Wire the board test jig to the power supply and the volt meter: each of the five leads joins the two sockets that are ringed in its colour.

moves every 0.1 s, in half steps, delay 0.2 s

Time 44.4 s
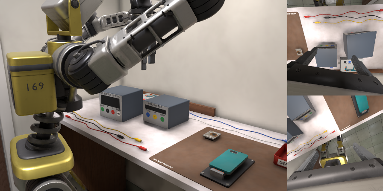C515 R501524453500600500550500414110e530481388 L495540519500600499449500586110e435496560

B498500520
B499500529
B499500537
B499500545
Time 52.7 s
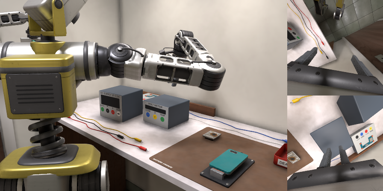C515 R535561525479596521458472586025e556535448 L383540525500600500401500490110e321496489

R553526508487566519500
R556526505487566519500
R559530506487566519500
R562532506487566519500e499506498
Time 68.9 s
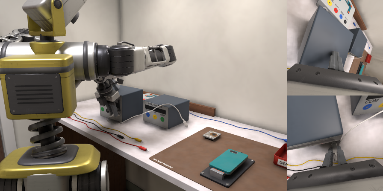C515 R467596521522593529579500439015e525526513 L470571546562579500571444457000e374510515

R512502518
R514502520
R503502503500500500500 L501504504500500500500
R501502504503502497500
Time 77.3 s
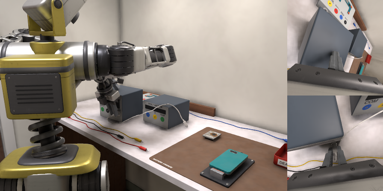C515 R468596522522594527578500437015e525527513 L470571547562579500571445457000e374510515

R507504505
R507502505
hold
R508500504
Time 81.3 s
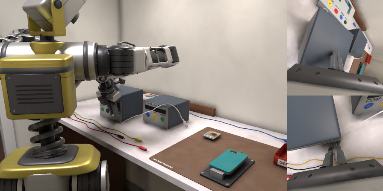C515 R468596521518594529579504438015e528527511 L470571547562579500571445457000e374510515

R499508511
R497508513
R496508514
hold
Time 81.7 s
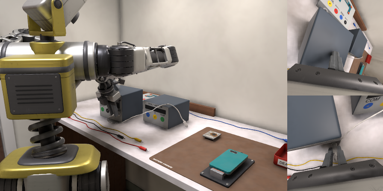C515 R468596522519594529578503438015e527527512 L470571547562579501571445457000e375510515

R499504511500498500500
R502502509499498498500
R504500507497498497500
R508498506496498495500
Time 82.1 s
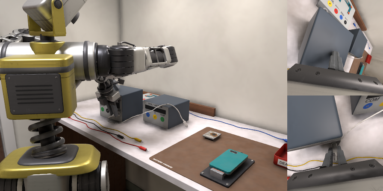C515 R467596522520594528578502437015e526527512 L470571547562579501571445457000e374510515

R507498505
R507498505
R506500508
R505502509503502497500
R504502507504502499500
hold
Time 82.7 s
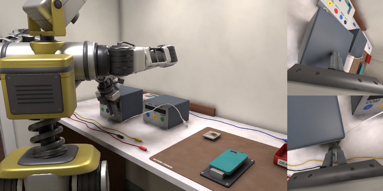C515 R468596521521594526579499439015e526527512 L470571547562579500571444457000e374510515

R504502507504500502500
hold
R505502509
R503500510
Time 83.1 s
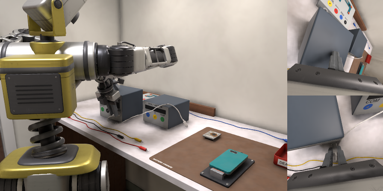C515 R468596522520594527579501438015e526527512 L470571547562579500571444457000e374510515

hold
R500500510
R499500511
R500496513
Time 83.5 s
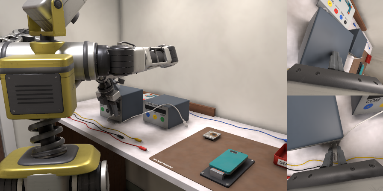C515 R468596522520594527579501438015e527527512 L470571547562579500571445457000e374510515

R499496514
R497494513
R497492515
R497488515
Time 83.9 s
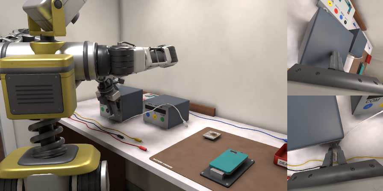C515 R467596522520594526578500438015e526527512 L470571547562579500571445457000e374510515

R499488514
R500492513506498498500
R500498513
R502500512505498496500
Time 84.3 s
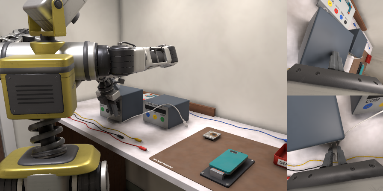C515 R467596522520595525578500437015e527527512 L470571547561579500571445457000e374510515

hold
R503502510503500497500
R503502510502500496500
R505502509
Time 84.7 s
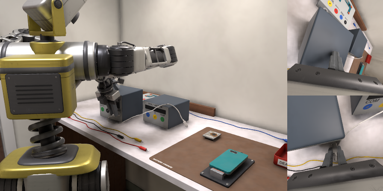C515 R467596522521594525578499438015e526527512 L470571547562579500571445457000e374510515

R505502506
hold
R506502508
R506500508502500499500
R508500506
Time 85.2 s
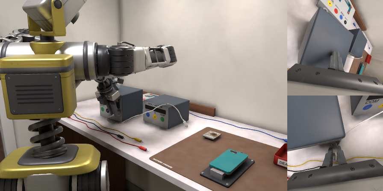C515 R467596522522594526579499438015e525527513 L470571547562579500571444457000e374510515

hold
R508500504
R511500504
R513502503
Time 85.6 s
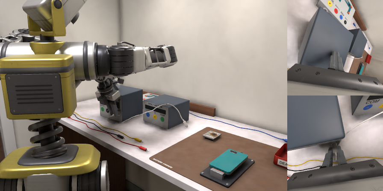C515 R468596521521594526579499439015e526527512 L470571547562579500571444457000e374510515

R511504501
hold
R513504503
hold
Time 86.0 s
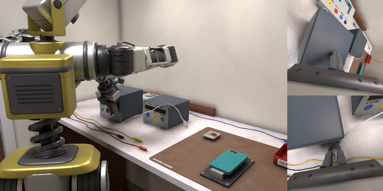C515 R468596521520594527580500439015e526527512 L470571547562579500571444457000e374510515

R513506500
hold
R514508501
R511508501500504497500
R507506502501504502500
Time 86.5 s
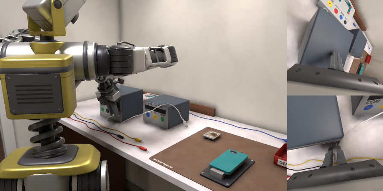C515 R468596521520594528580501440015e527527512 L470571547562579500571444457000e374510515

R501504502503504503500
R500504503504504505500
R499502506
R501502507500500503500
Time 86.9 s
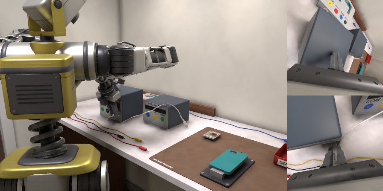C515 R468596521519594530579504439015e527527512 L470571547562579500571445457000e374510515

hold
R501502507501500502500
hold
hold
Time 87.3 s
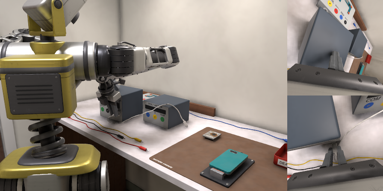C515 R468596521518594530578505438015e528528511 L470571547562579500571445457000e374510515

R501504507505500496500
R499504508508500491500
R499504508508500488500
R499504508510500490500
R502502509
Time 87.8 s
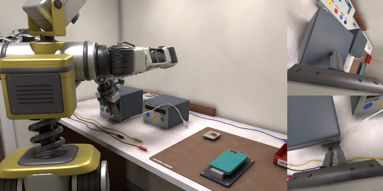C515 R467597521521592532578504438015e525528513 L470571547562579500571445457000e374510515

R503502510
R506502513502500499500
R507502515
R508502516
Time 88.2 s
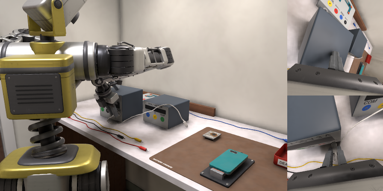C515 R467597521525590535578502438015e522529515 L470571547562579500571445457000e374510515

R508502519
R511502522
R512502524
R513502525
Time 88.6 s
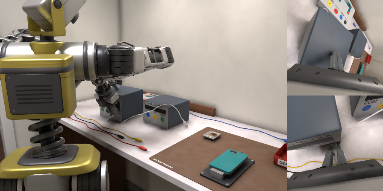C515 R467597521525591534578501438015e523529514 L470571547562579501571445457000e375510515

R516502526
R516502528
R517502530
R499502498498500501500 L501504504500500500500
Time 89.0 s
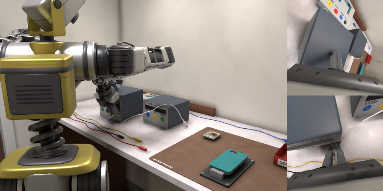C515 R468597522524591533579501438015e524528514 L470571547562579501571445457000e375510515

hold
hold
L502504499
hold
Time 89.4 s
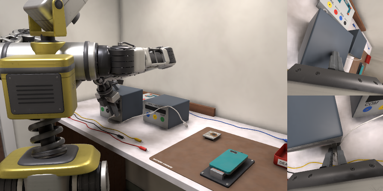C515 R468597522524591533578501438015e524528514 L470571547562578501571444457000e374510515

hold
hold
R496502495
hold
hold
R500500500500500500500
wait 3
R500500500500500500510
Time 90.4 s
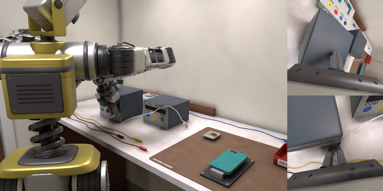C515 R468597522524591533578501438015e524528514 L470571547562578501571444457000e374510515

R500500500500500500509
hold
hold
R499496498
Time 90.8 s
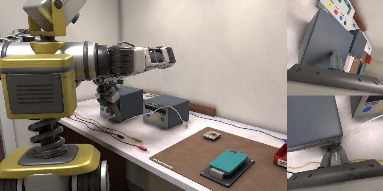C515 R468597522524591533578501438024e524528514 L470571547562578501571444457000e374510515

R497480497
R493462495498500501500
R486448496498504504500
R481438495497516513503
R478426495496536524500
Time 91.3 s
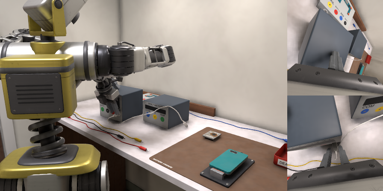C515 R467592522524591533578502438024e524526514 L470571547562578501571444457000e374510515

R484418493494552531500
R495416494493560532500
R511424494495564528500
R532438494496566524500
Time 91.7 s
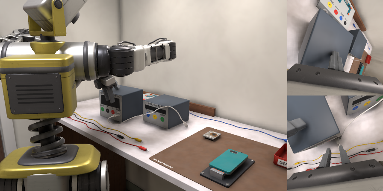C515 R463576520516595525560511421027e526520512 L470571547562578501571444457000e374510515

R551458496498566523500e564490436
R566482498497568521500e568500423
R568500498497568518500
R568510498496568517500
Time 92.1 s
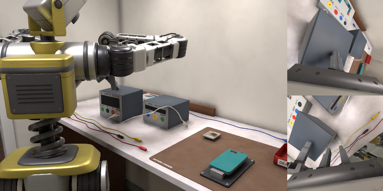C515 R469562519507598517512516402027e537516502 L470571547562578501571444457000e374510515

R567514496496568514500 L499502496498502501500
R566516498496568514500 L495500488495502507500
R564514496496568514500 L494490484496504508500
R563514492495568512500 L498462491498502504500
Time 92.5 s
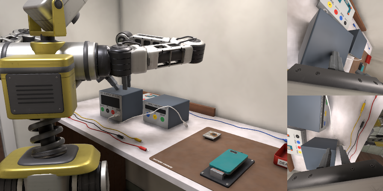C515 R484563518501599512459511409027e550519484 L470571547562579501571444457000e374510515

R562512490496568511500 L501438502500500500500
R564512489496568511500 L502424509502498496500
R564512486495568512500 L505424509503498495500
R563512485492568512500 L504436507
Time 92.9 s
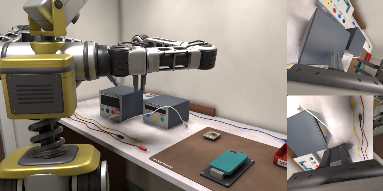C515 R498566517496600509418502442027e556522466 L470563545559581498572446457000e375505514

R563512482492568512500e501508432 L504454505500500497500
R563512479492568512500e498512432 L503478503e499498498
R565510478490568513500e494510433 Le499494498
R566510474489566515500e490508438
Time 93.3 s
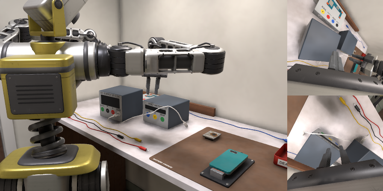C515 R512569514491599507401491491027e557524450 L471549547561579500571445457000e374500512

R567512471489566515500
R568514470487566516500
R571518470484564518500
R570526471483560520500
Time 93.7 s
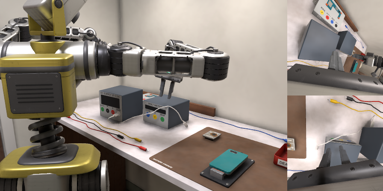C515 R527571508483598506411482542027e555526435 L471549547562579500571444457000e374499512

R562536477483554520500e493502479
R547546487485544520500e498504494
R529548497487532516500e502502506
R512544505494516508500e504502515
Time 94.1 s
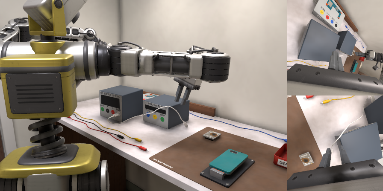C515 R542577502470595505443478579027e553525427 L471549547562579500571444457000e374499512

R502534509
R499516506500500500500
hold
hold
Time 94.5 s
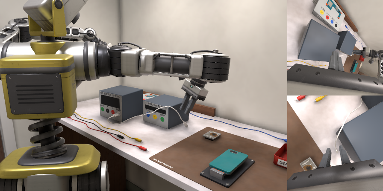C515 R546586502463593504458479588027e553526429 L471549547562579500571444457000e374499512

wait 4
R499500498
hold
hold
R500504497502506506500
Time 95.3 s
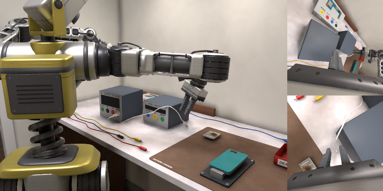C515 R545587502463593504457479588027e554526430 L471549547562579500571444457000e374499512

R500508497506510513500
R499512498508514519500
R497514500509518524500
R496514501510520528500
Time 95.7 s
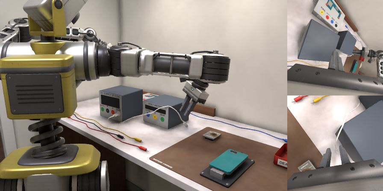C515 R545588502458590509464474589027e553526428 L471549547562579500571444457000e374499512

R496512501510522528500
R496510501509520526500e490526482
R494510502509518526500e491526486
R493510504508516522500
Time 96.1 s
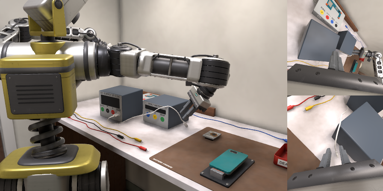C515 R544591502443579523484462591027e552529425 L471549547562579500571444457000e374499512

R493510504506512516500
R490512503503508510500
R490512503502504506500
R493508504
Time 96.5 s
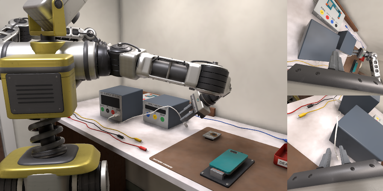C515 R543593503434568533500457590027e550534422 L471549547562579500571444457000e374499512

hold
hold
R500500500500500500473
hold
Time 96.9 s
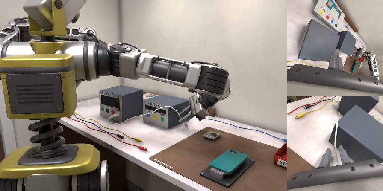C515 R541595503434567534502456590027e550535422 L471549547562579500571444457000e374499512

hold
hold
hold
hold
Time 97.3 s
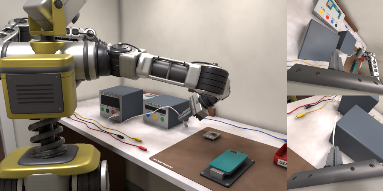C515 R541595503434567534502456590002e550535422 L471549547562579500571444457000e374499512

R500496484497502500500
R499492470493504498500
R496492464485508497500
R495494465475512498500e492476478
R493498467469516497500e494476484
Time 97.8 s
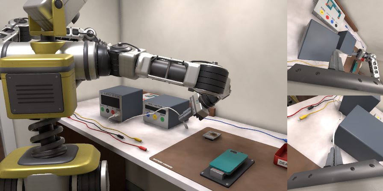C515 R541593499435568533504459591002e549533419 L471549547562579500571444457000e374499512

R490500469469516497500
R487500475469516497500
R485504479468518496500
R480508483468518496500
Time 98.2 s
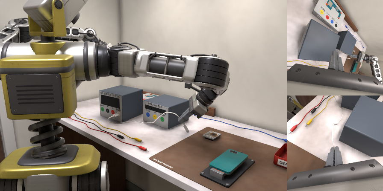C515 R539593492440576524514480597002e547528416 L471549547562579500571444457000e374500512

R479512487469516497500
R481516493469516497500e512484524
R481518495469516497500e513492528
R480520501469516497500
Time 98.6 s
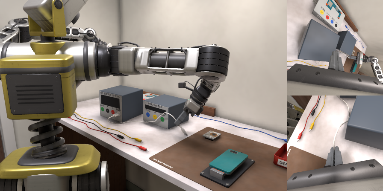C515 R535595489445583512527504596002e548521417 L471549547562579500571444457000e374500512

R481522505471516496500
R482522507475514498500
R485520507479512497500
R488518507486508499500
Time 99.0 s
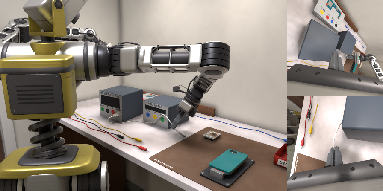C515 R531600489448585499538524589002e552519425 L471549547562579500571444457000e374500512

R489516506492504499500
R494510505
hold
hold
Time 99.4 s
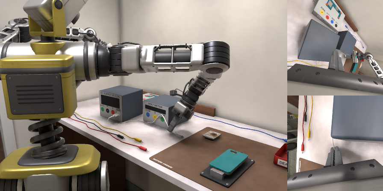C515 R528603490449586494543532584002e554519432 L471549547562579500571444457000e374500512

hold
R500500500500502500519
hold
hold
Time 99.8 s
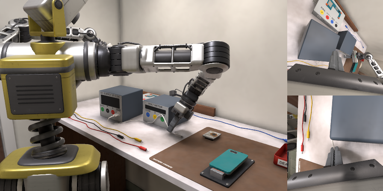C515 R528604491449586494543532584005e554519433 L471549547562579500571444457000e374500512

hold
R502498499
R509482498
R517464496502500499500
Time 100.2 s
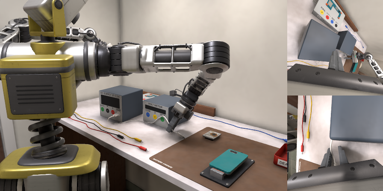C515 R528604491449586494544532584021e554519432 L471549547562579500571444457000e374500512

R522464492504502486500e488490463
R524472488506506469500e482484453
R521480491512514459500e474476441
R522486492518520456500e469474440
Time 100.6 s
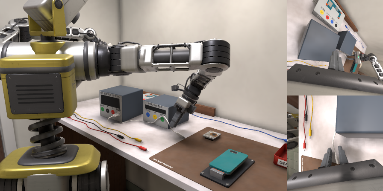C515 R532597489455589497547527584021e553517428 L471549547562579500571444457000e374499512

R521490485519516469500
R521494475514510486500
R515510477508506494500 L500500500
R505524488
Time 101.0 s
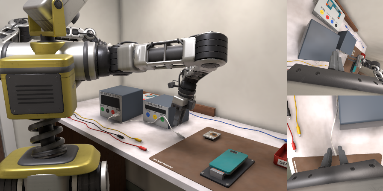C515 R537594486481597512561502579021e546512415 L471549547562579500571444457000e374500512

R502522496
hold
hold
hold
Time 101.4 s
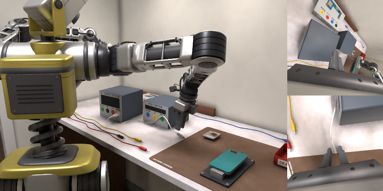C515 R538598484483597514563500578021e544512412 L471549547562579500571444457000e374499512

hold
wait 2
R500488503498498494500 L514504499500500500521
R497476505495496488500 L529508497
R489472512492496484500 L539512494
